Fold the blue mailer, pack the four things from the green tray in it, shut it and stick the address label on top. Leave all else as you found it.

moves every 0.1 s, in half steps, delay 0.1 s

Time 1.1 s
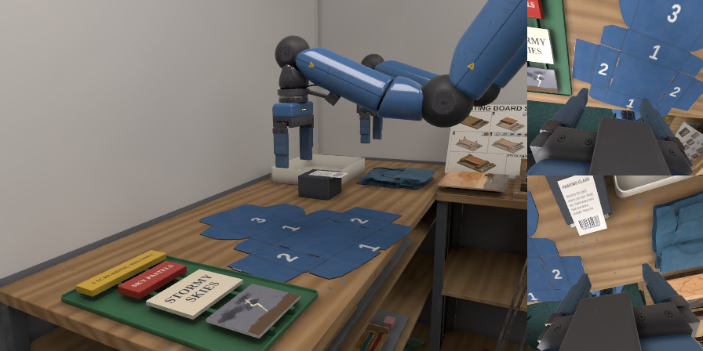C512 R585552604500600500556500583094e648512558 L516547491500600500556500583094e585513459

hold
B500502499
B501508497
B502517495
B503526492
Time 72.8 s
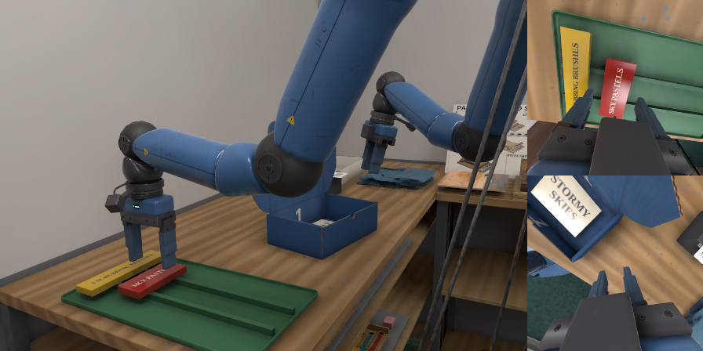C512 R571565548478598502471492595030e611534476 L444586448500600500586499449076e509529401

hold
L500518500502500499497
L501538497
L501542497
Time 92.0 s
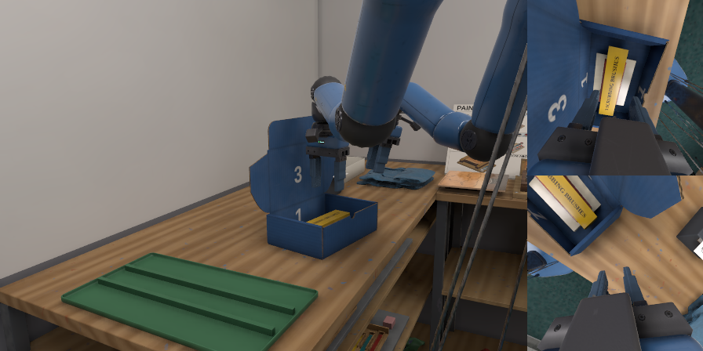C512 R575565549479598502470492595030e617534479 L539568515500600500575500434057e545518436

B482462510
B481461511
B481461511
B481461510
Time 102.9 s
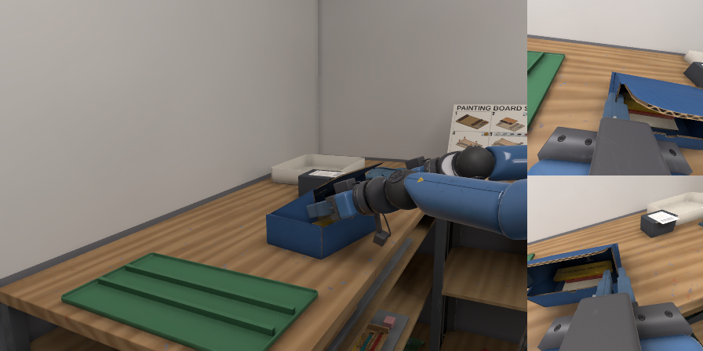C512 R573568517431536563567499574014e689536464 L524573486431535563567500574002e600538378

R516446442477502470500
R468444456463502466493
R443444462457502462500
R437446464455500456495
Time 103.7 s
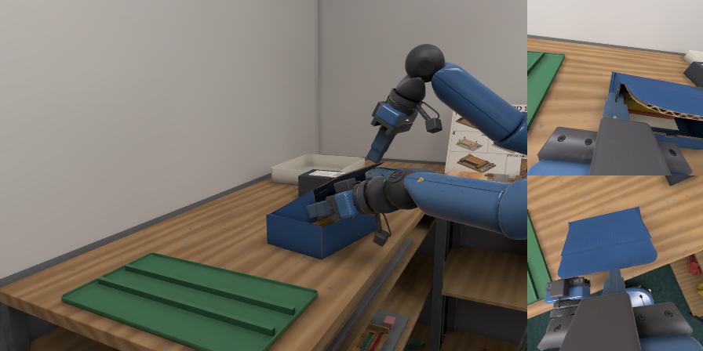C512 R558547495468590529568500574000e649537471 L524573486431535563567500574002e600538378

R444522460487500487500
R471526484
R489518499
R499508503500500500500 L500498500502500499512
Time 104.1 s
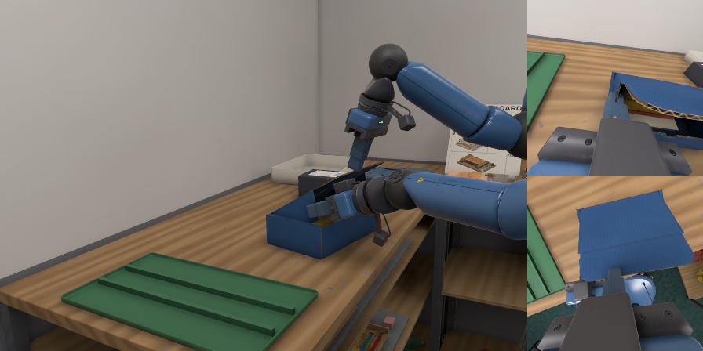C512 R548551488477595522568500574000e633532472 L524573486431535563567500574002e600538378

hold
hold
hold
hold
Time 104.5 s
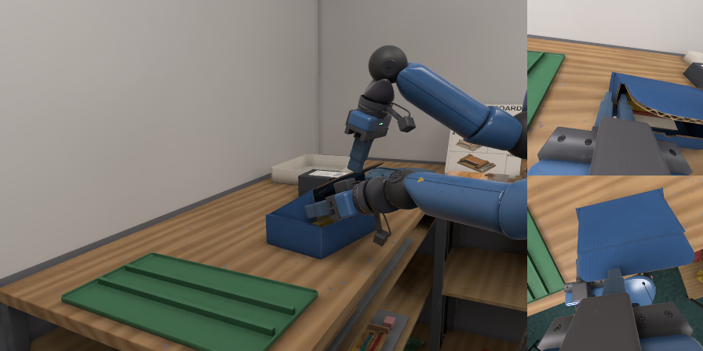C512 R548552488477595521568500574000e633532472 L524573485431535563567500574014e600538378

hold
hold
L508496493
L519490483
L530484471
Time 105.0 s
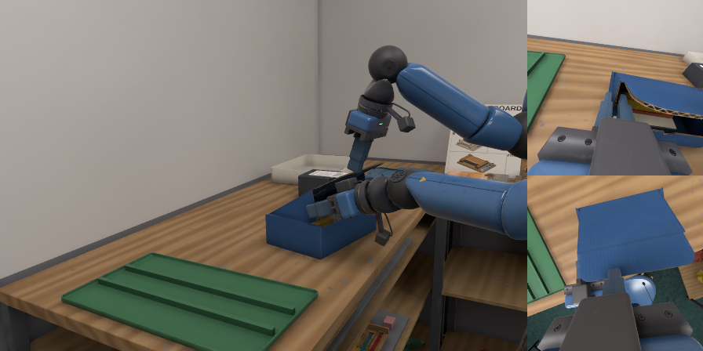C512 R548552489477595521568500574000e633532472 L525572484431535563567500574014e600538377

L535478465
L514478455
L478476446500500500497
L461478459495502498500
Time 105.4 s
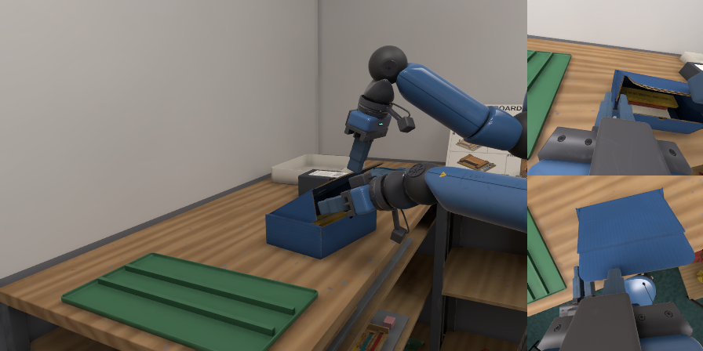C512 R548552489477595522568500574000e633532472 L528567473431535563567499574014e606535367

L464484487491506492500
L469486508490510489500
L473488513487512487500
L475488513487514487500
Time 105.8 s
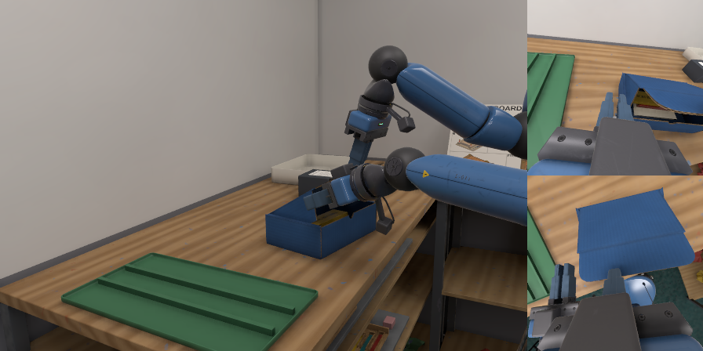C512 R548552489477595522568500574000e633533472 L522564473437543564571500570011e608536371

L471488527483518481500
L464484555473528471500
L459482573466534463496
L458484576464536462500
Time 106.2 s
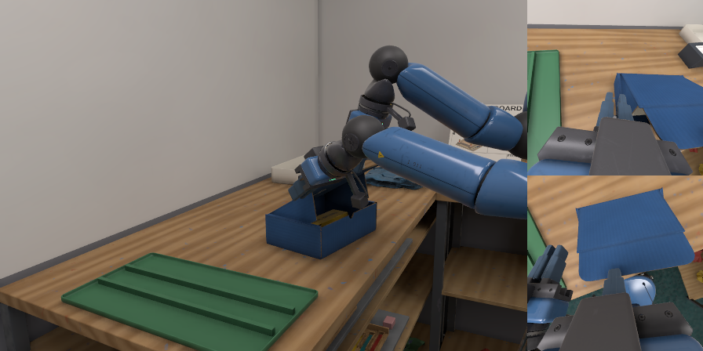C512 R549552489477595522568500573000e633533472 L514561481458563565582497557004e599539385

L459486573464536462495
L461496570467532465500
L461504572471528470500
L465524571478520478500
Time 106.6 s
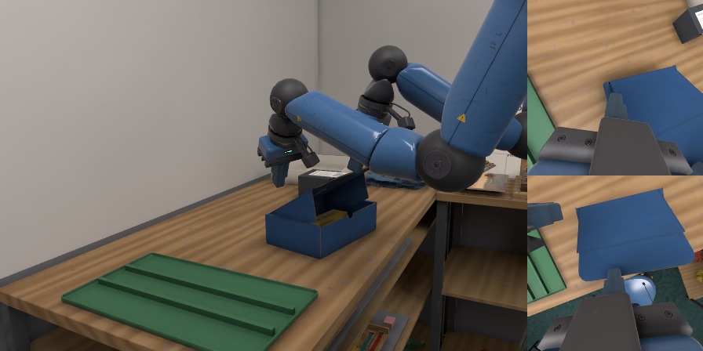C512 R548552489477595522568500574000e633533472 L505560498494585552592485536000e569532412

L467550570487512487500
L473570564494506494500
L481578551
L490576533
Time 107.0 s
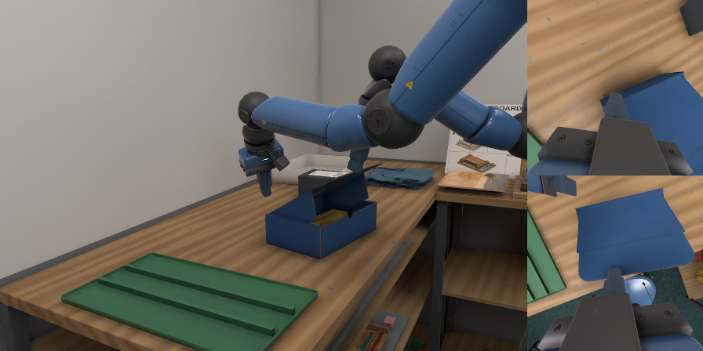C512 R548552489477595522568500574000e633532472 L499571513507590544593479529000e553518430

L500560513
L504540499
L502520495
L501506497
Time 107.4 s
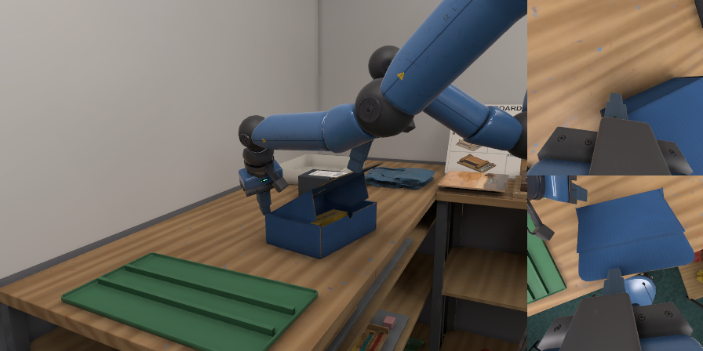C512 R548552489477595522568500574000e633532472 L499582515506590544593479530000e550514434

hold
hold
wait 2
L498502501
hold
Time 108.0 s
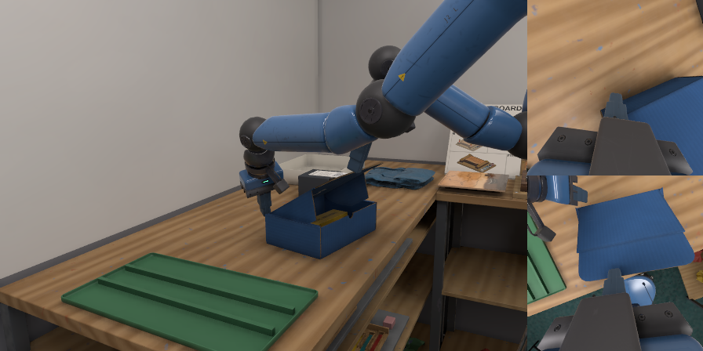C512 R548552489477595522568500574000e633532472 L499583515506590544593480530000e550514434

hold
hold
R499502503507500508500 L507502496
R499502503514500516500 L514502491503498501500
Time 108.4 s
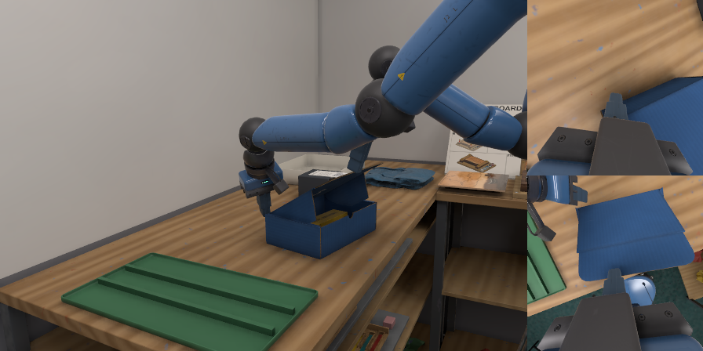C512 R548552489476594522568500574000e633532472 L499583515506590544593480530000e550514434

R501504502518500521500 L513502494
R503506501523498524500 L506500498500500500500
R503512501526498527500 L502500499
R501520502527500531500
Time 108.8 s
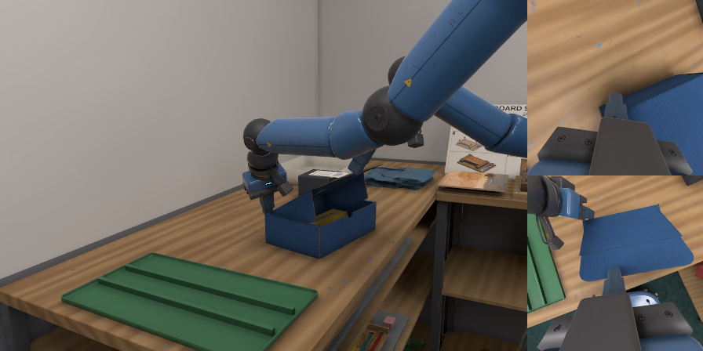C512 R549553489458583538567500574000e646537469 L500583514505589545593480531000e553517432

R497530503525500530500
R492536507524500526500
R485540511521500525500
R478542516520500523500
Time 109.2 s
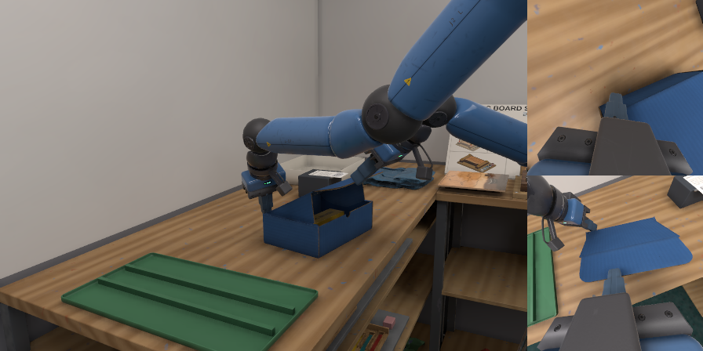C512 R549558489446567550568500574000e657538468 L499583514503589545593481531000e552517432

R473542520518500521500
R476536517517498519500
R482530515515498518500
R485522511511498515500 L508500497
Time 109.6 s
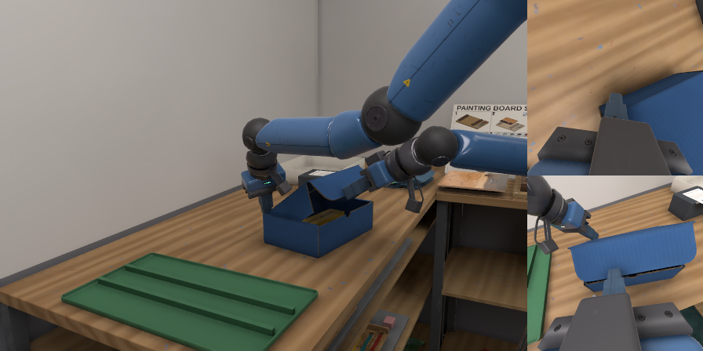C512 R545566493437551558567500574000e661539469 L500583514504589545593480531000e553517432

R492512507 L504486499
R496504501503500501500 L503466503500504500500
L517440507503516503500
L541426507504530507500
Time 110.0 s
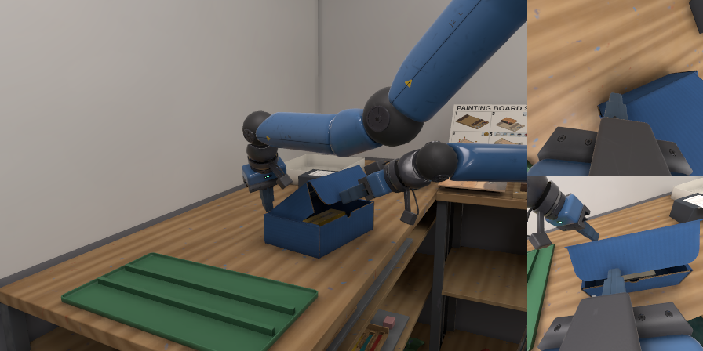C512 R543569494434545560567500574000e661539469 L502575515506589545595481525000e554518431

L565436503508546512500
L580456500509554514500
L564484495508538510500
L537506492503518503500
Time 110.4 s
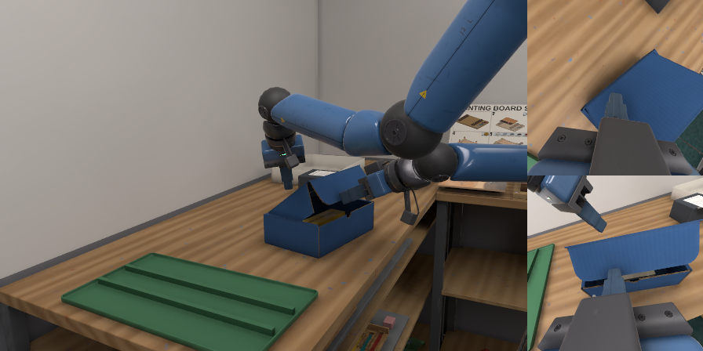C512 R543569494434545560567500574000e661539469 L515565515513587547599488495000e559522428

L517512494500508500500
hold
hold
hold
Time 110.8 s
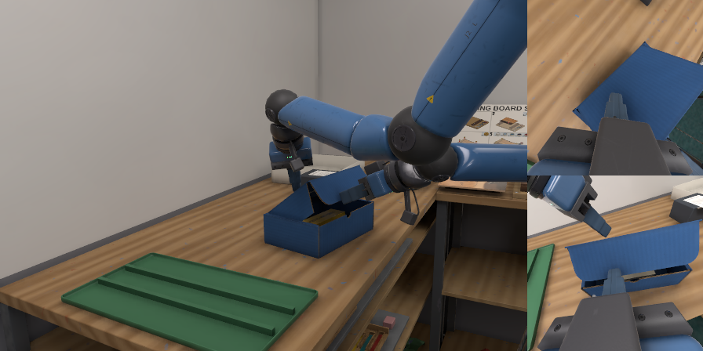C512 R543569494434545560567500574000e661539469 L518567514515587547599489489000e562525426

L497506499500498500500
R497502503 L497514499
R489510512 L499512498500498500500
R483518518 L503506497
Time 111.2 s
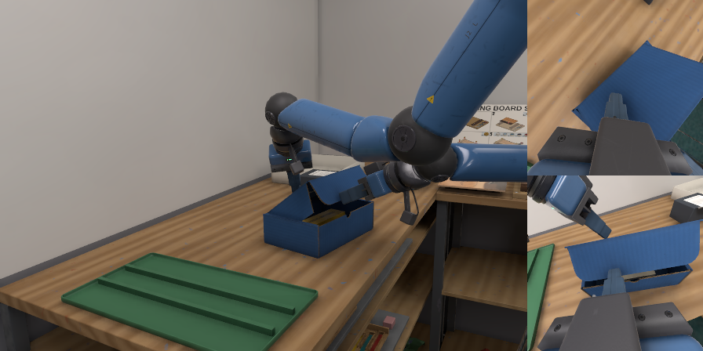C512 R543569494434545560567500574000e661539469 L518568514514587547599489490000e562525426

R485522518496498495500 L505508496
R489522512492498490500 L507510496
R491520510487500487500 L506510494
R492518507483502481500 L508512493
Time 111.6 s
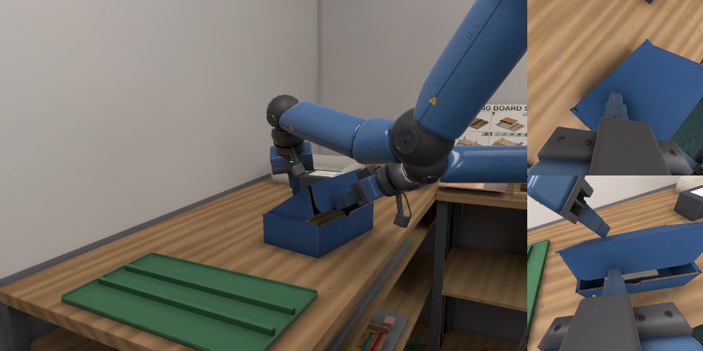C512 R540574497436551557566500575000e658538469 L519570513513587548599490491000e563525425

R499516503478502474500 L508514493
R502510495476500472500 L508514493
R508508493476500472500 L508514493
R508506493477500476500 L509514495
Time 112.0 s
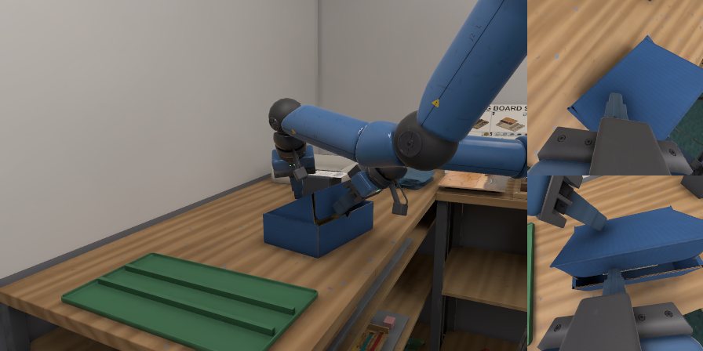C512 R541577497448571547567500574000e652538469 L520571512513587548599490491000e564526424

R503504497487500486500
hold
R498500501
hold
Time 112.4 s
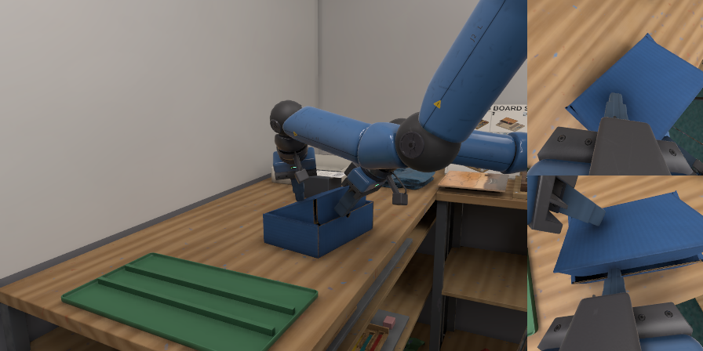C512 R542578496455579541567500574000e648537470 L520572512513587548599490491000e565527423

L504506499
L504508499
R498498501 L504512499
R505492496 L504514499
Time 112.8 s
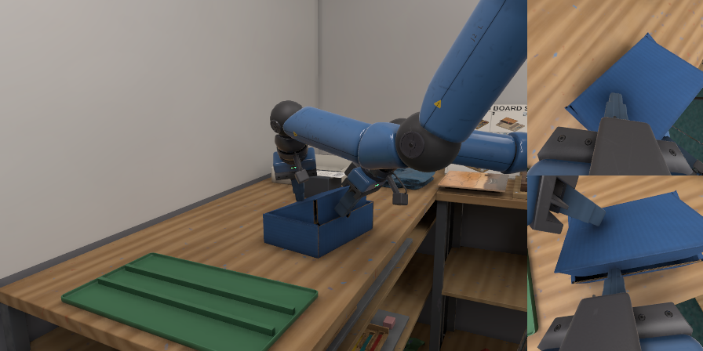C512 R542578496455579541567500574000e648537470 L520573512513587548599490491000e565527424

R516482490 L506516498
R534470488 L505520496
R552464491 L505522496
R565468510 L505520496
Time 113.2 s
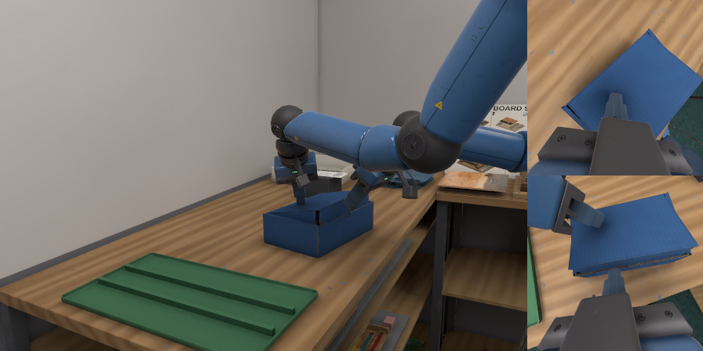C512 R548573493454579541567500574000e652538469 L521575511514587547599489491000e565527423

R567476528 L506518498
R550484529500500500500 L504516499
R530490521 L504514499
L504512499
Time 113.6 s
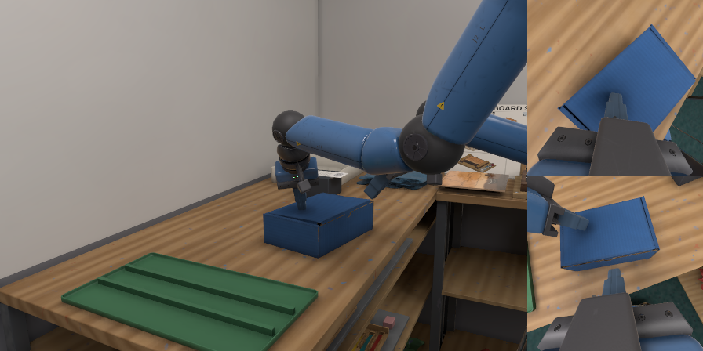C512 R560568498454579541567500575000e664539470 L521578511513587548599490491000e566528422

R503500503
L504508499
hold
hold
R501500516497504503500 L504490499
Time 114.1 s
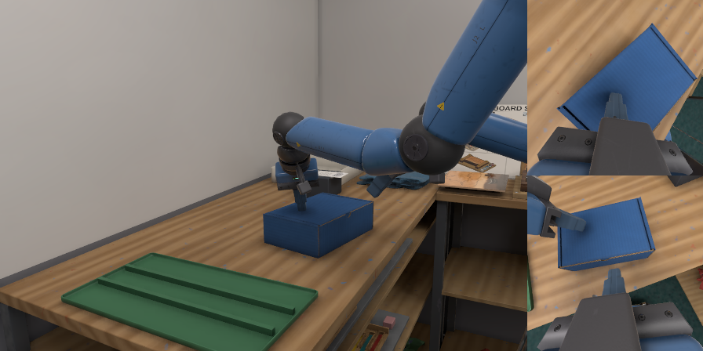C512 R561568499454579541567500574000e666539469 L521578511513587548599490491000e566528422

R502500537491508510510 L502470493499500498510
R505500566485516518508 L492450469
R510498592479524526510 L484442436500500500523
R513498606476526529500 L477452407
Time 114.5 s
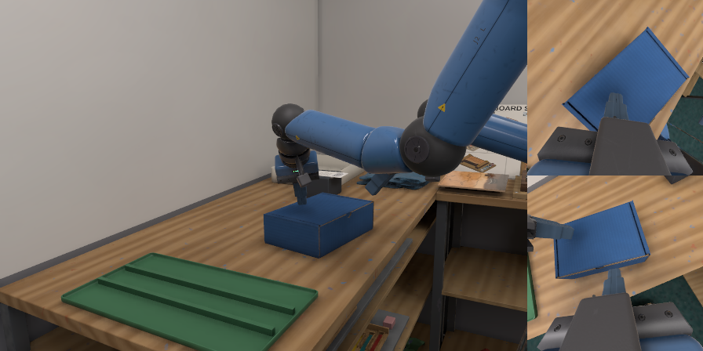C512 R562568510450578539573513567000e668539469 L520571506514587547599489491013e567530418

R513498612476528529515 L471466390500500500515
R512498614474528530500 L471474385
R510496615475528532505 L473476395499502498505
R510498617475530532500 L480482422
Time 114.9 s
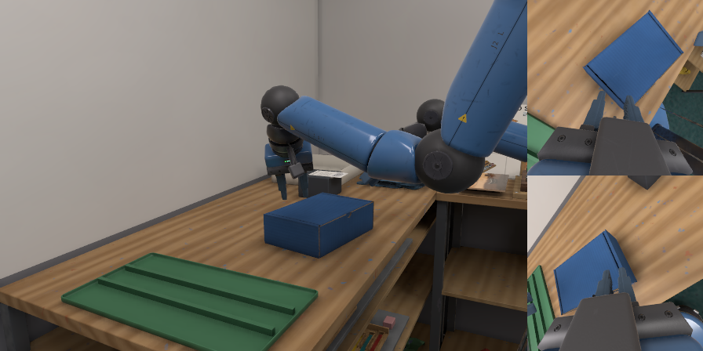C512 R565568535440572535578542546020e665539471 L514563482513587548599489491040e568533407

R511498619474530530504 L487490449
R513498618474530530500 L494496477
R515498618476530529505
R515498618476528529500 L499500498
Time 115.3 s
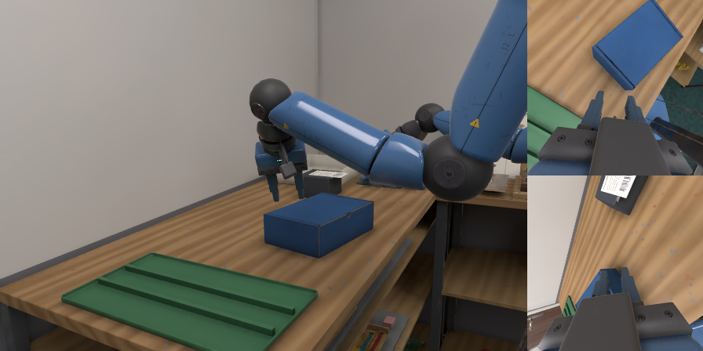C512 R567567558433565536574564521024e659538477 L512561473514587548599489490040e568534405

R512498616474528530504
R512498616474528530500
R510502615476528529503
R499518602481524524500
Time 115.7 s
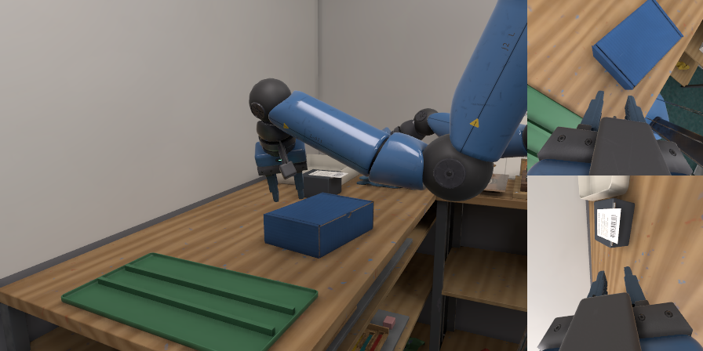C512 R571567587426555540555583489036e652534496 L511561473514587547599489490040e568534405

R486534583485518518500
R481536549492510509500
R481532519
R486518503500500500500
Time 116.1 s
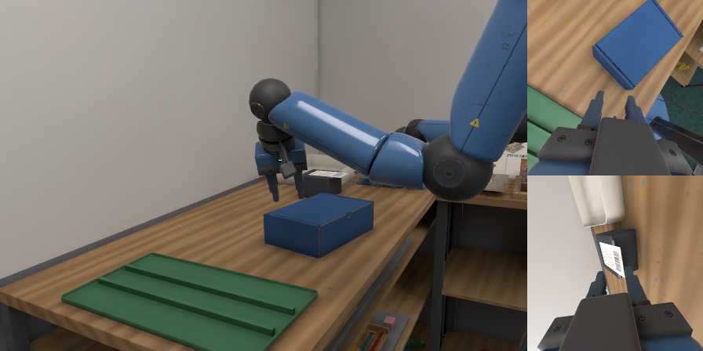C512 R569573603425550543543587475036e648529506 L512561473514587547599489490040e568534405

hold
hold
hold
hold
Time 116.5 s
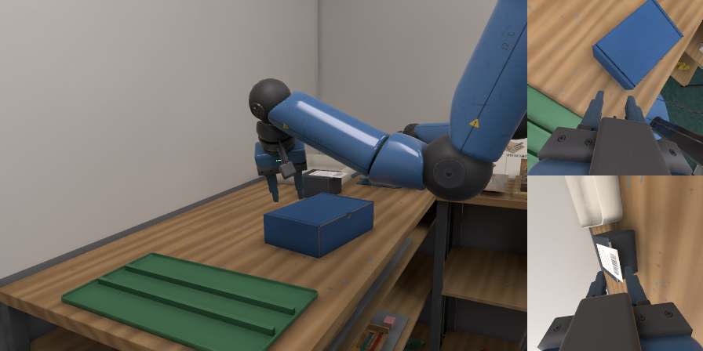C512 R567575603425550543543587475036e647528508 L511561473514587547599489490040e568534405

hold
R497500499
R497500499
hold
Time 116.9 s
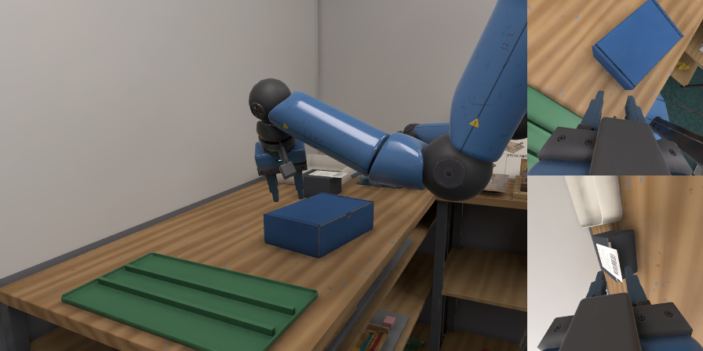C512 R567575603425550543543587475036e646528508 L511561473514587547599489490040e568534405

hold
R489510510
R477518518500502500500
R471520520
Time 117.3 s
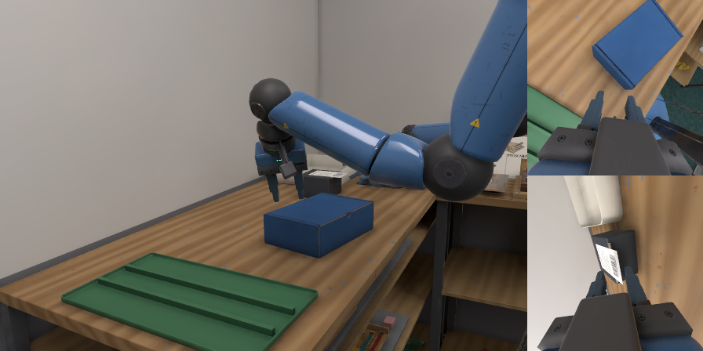C512 R565577604425550543543587475036e645527510 L512561473514587547599489490040e568534405

R470518517500500500494
R482504510
R497492503
R502490499
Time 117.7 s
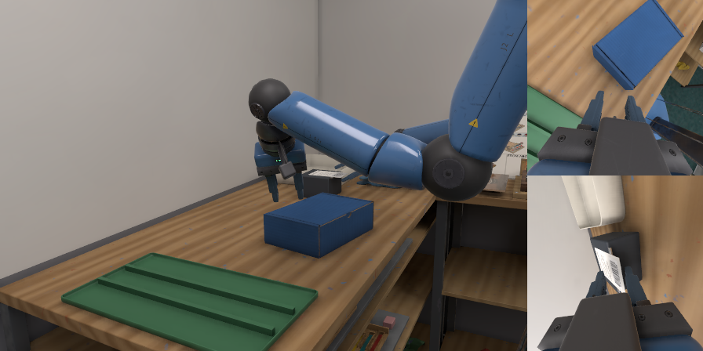C512 R560579608425550544543587475030e641522516 L511561473514587547599489490040e568534405

hold
hold
R500500500500500500470
hold
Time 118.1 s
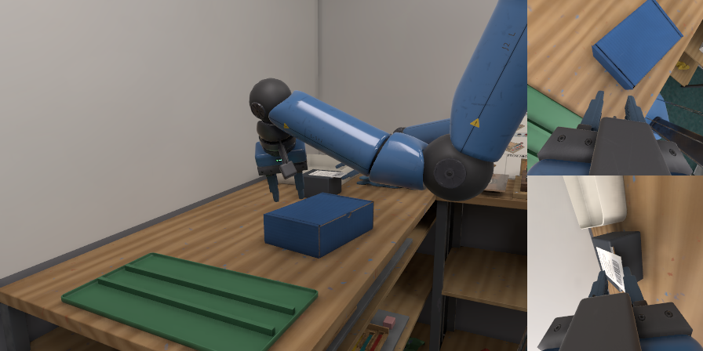C512 R560578607425550544543587475016e641522516 L512561473514587547599489490040e568534405

hold
hold
hold
R502506499499500498500
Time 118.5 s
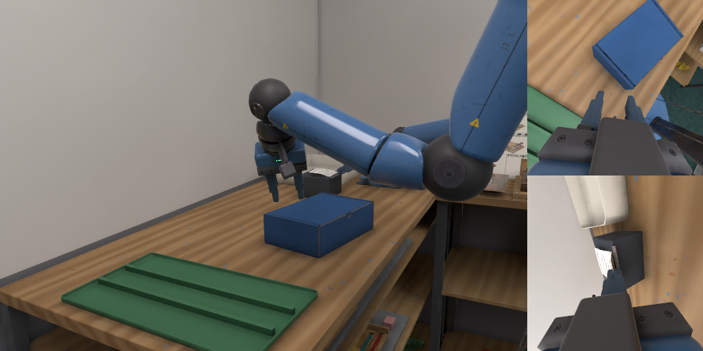C512 R560578607425549544542587475000e641522516 L511561473514587547599489490040e568534405

hold
hold
R500496500
R497484503
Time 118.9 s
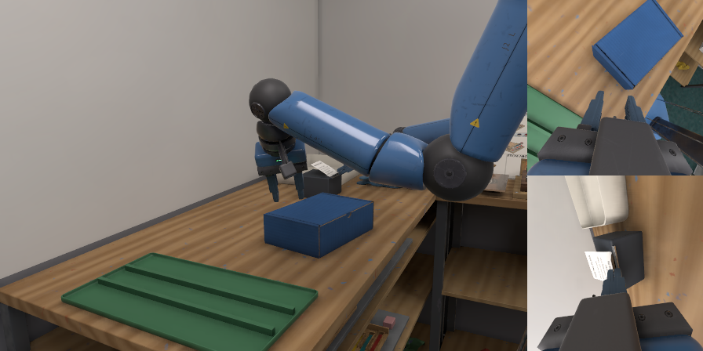C512 R560578607425549544543587475000e641522516 L511561473514587547599489490040e568534405

R493470504
R491460503
R492450503
R493440498
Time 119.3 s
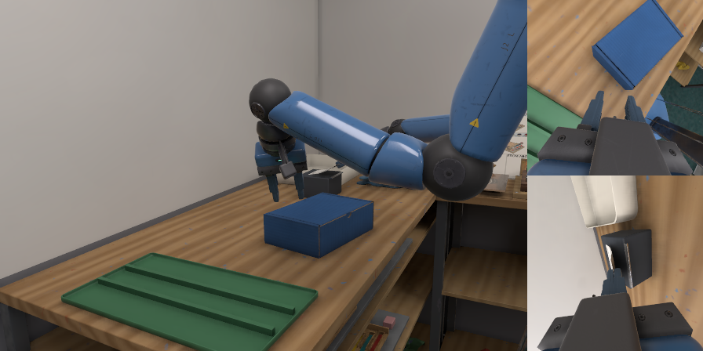C512 R558571608425550544543587475000e641522515 L512561473514587547599489490040e568534405

R491438480
R485444456500502500500
R479466427500506500500
R477490400500506500500
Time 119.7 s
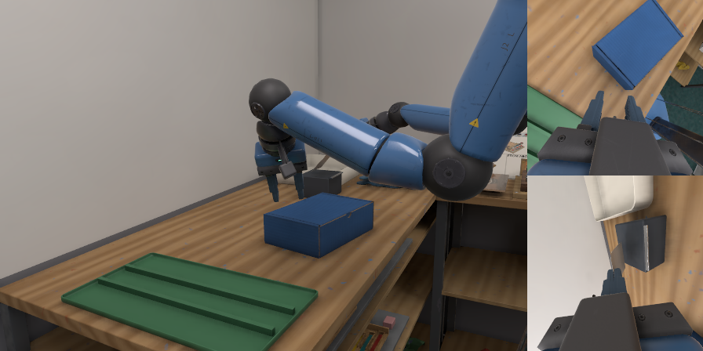C512 R556558602426550545543586474000e642526510 L512561473514587547599489490040e568534405

R474500386501506502500
R474502386501506502500
R476502388500506500500
R476502388500506500500
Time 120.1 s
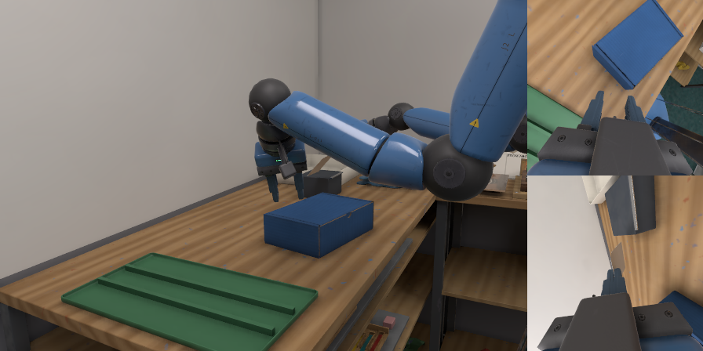C512 R550558577428550549542587472000e646534492 L511561473514587547599489490040e568534405

R475504390500506500500
R475504390500506500500
R475502388501508502500
R475502388499508503500
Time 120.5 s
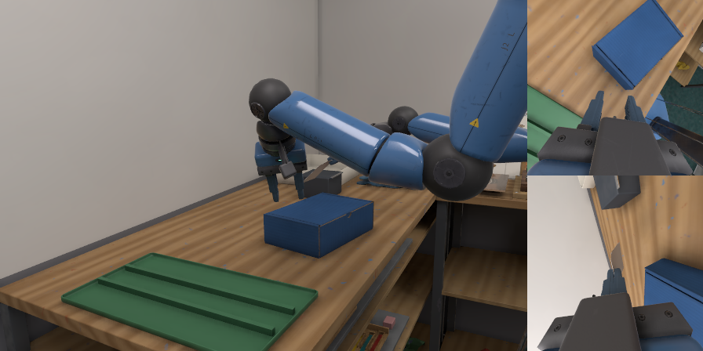C512 R544559552431550553540587470000e651537480 L512561473514587547599489490040e568534405

R476502388498506501500
R477502389500506500500
R477502396500506500500
R478502404500506500500
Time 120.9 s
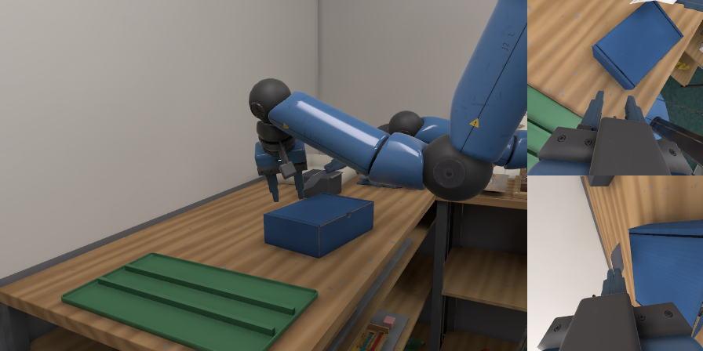C512 R538559524434550557538587468000e654538472 L512561473514587547599489490040e568534405

R484502427
R489500455498502501500
R495500480
R499500496500500500500
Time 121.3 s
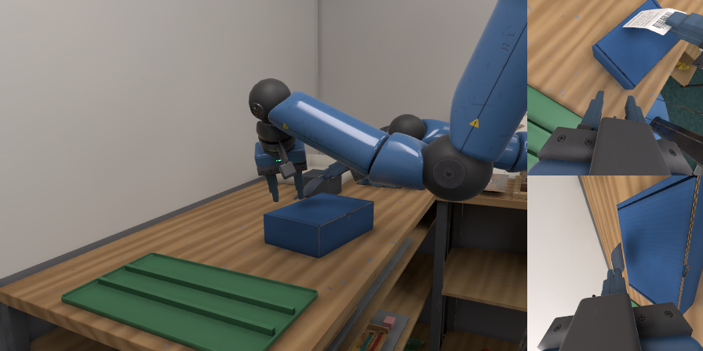C512 R536559513435550558537587467000e653538471 L511561473514587547599489490040e568534405

hold
hold
R502512499
R506526498500498500500
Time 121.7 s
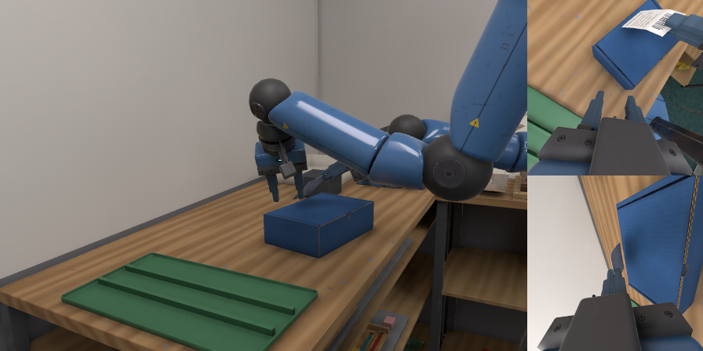C512 R536560513435550558537587467000e653538471 L512561473514587547599489490040e568534405

R509536495
R511540494
R512540492
R511536490
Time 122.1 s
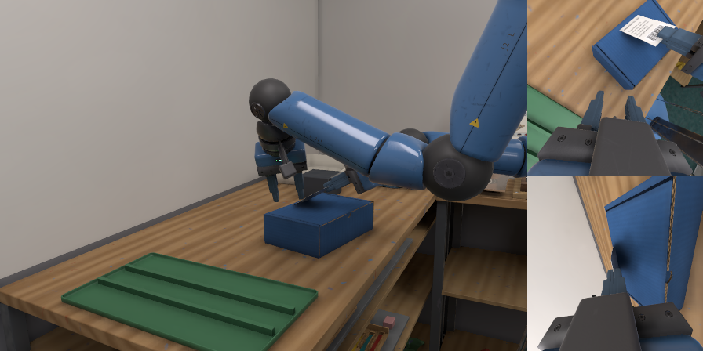C512 R538568512435550558538587467000e655538471 L511561473514587547599489490040e568534405

R511532490
R509528490
R508524493
R505518496500500500512
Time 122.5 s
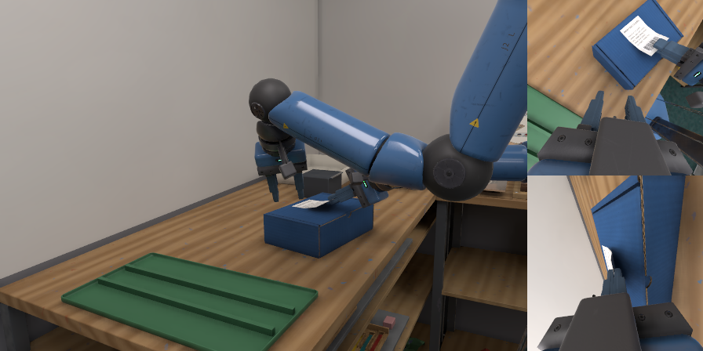C512 R540575510435550558537587467000e657538470 L511561473514587547599489490040e568534405

R504510499
hold
R502500499
hold
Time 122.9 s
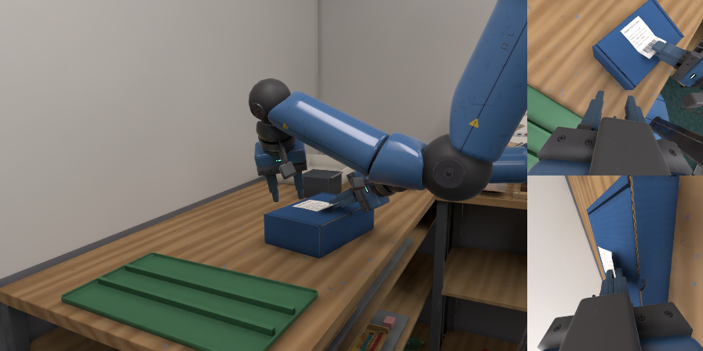C512 R540577510435549558537587468012e658538470 L511561473514587547599489490040e568534405

hold
R501500497
R509492490
R518484485497500497500
